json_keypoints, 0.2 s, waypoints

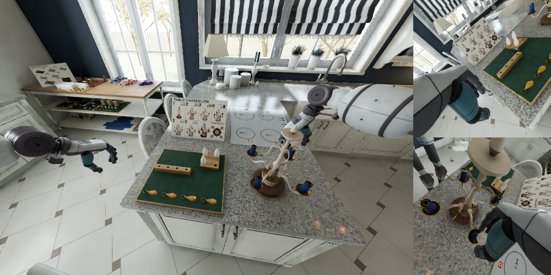R 733 -314 225, 6 -42 -91, -9 90 -42, 42, tips 22 27 153, 30 89 154, 6 90 154. L 428 559 198, 0 0 -100, -97 26 0, 40, tips 22 -28 153, 30 -89 155, 6 -88 155. Base. Head 13 40. Camera 130 19 696, 75 17 -64, 22 -98 0
{"right": {"points": [726.5, -263.6, 333.3, 736.0, -341.8, 237.7, 730.3, -285.9, 211.5], "thumb": [21.8, 27.1, 152.9], "index": [30.3, 89.1, 154.3], "middle": [5.9, 89.8, 154.3]}, "left": {"points": [428.1, 558.2, 318.5, 398.6, 566.6, 198.6, 456.7, 550.9, 198.4], "thumb": [21.6, -27.8, 153.3], "index": [29.7, -88.6, 155.1], "middle": [5.9, -88.1, 154.7]}, "base": [0.0, 0.0, 0.000], "head": [0.219, 0.690]}

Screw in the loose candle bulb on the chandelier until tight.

{"right": {"points": [703.1, -274.1, 332.6, 749.4, -338.2, 237.2, 716.7, -292.7, 210.8], "thumb": [21.6, 26.8, 152.8], "index": [30.1, 89.7, 154.3], "middle": [5.8, 89.7, 154.1]}, "left": {"points": [427.7, 558.3, 318.5, 398.1, 566.7, 198.6, 456.5, 550.9, 198.4], "thumb": [21.8, -28.1, 153.3], "index": [29.7, -88.7, 155.1], "middle": [5.9, -88.1, 154.6]}, "base": [-0.1, 0.1, 0.000], "head": [0.217, 0.690]}
